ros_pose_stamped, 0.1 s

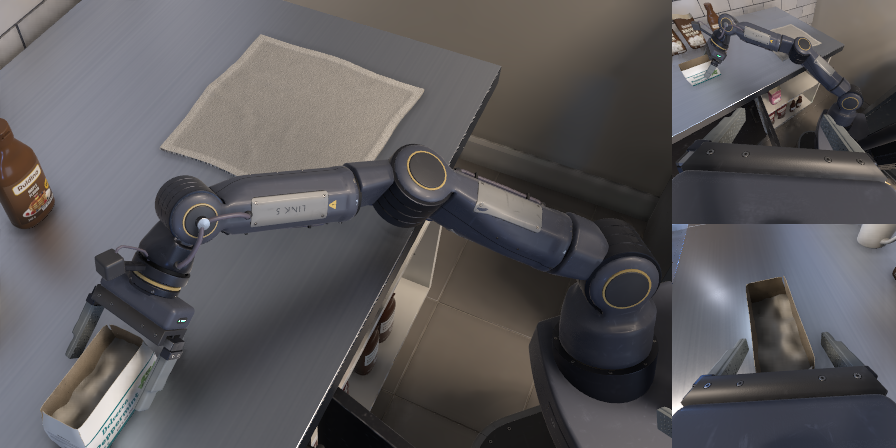R 779 -215 901, 63 44 -64, 57 -82 0, 106. L 367 124 1126, 8 -82 -56, -100 -7 -4, 110. Camera 667 280 1732, -21 -59 -78, -94 33 1
right_pose: {position: {x: 0.7792, y: -0.2150, z: 0.9015}, orientation: {x: -0.865, y: -0.272, z: -0.404, w: 0.125}}
right_gripper: {position: 0.1060}
left_pose: {position: {x: 0.3666, y: 0.1240, z: 1.1259}, orientation: {x: 0.640, y: -0.610, z: 0.356, w: 0.304}}
left_gripper: {position: 0.1100}

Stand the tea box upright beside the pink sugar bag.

right_pose: {position: {x: 0.7826, y: -0.2125, z: 0.8996}, orientation: {x: -0.864, y: -0.271, z: -0.405, w: 0.124}}
right_gripper: {position: 0.0720}
left_pose: {position: {x: 0.3663, y: 0.1238, z: 1.1261}, orientation: {x: 0.639, y: -0.610, z: 0.356, w: 0.304}}
